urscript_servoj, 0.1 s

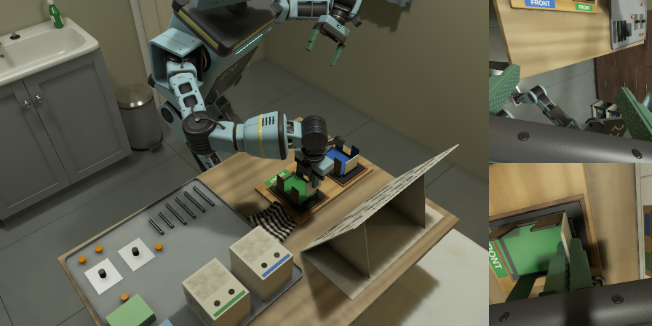R joints 113 44 -77 76 -92 92 -43, 613 -309 98, 2 10 -99, 96 -27 -1, 2. L joints 102 50 -47 123 -69 75 -138, 410 100 265, 0 -74 -68, -51 -58 63, 110. Torso joints 367. Base. Camera 971 -1123 1029, -43 57 -69, 82 57 -4
servoj([1.9767, 0.7653, -1.3521, 1.3208, -1.6119, 1.6121, -0.7513]) # right
rq_move(250) # right
servoj([1.7846, 0.8698, -0.8214, 2.1539, -1.2001, 1.3133, -2.4060]) # left
rq_move(0) # left
set_torso([0.367])
set_base([0.000, 0.000, 0.0000])

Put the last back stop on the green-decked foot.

servoj([1.9586, 0.7687, -1.3583, 1.3286, -1.6268, 1.5909, -0.7495]) # right
rq_move(254) # right
set_base([0.000, 0.000, -0.0002])
